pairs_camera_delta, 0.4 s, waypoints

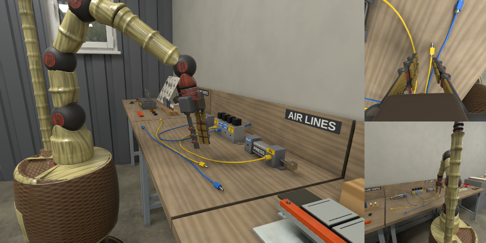R 67 74 790, 21 95 23, -69 31 -66, 34. Base. Camera 365, 0 -97 -25

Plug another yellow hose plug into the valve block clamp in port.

position x=-3 y=+29 z=-7 rotation rx=+1.8 ry=+2.5 rz=+12.4
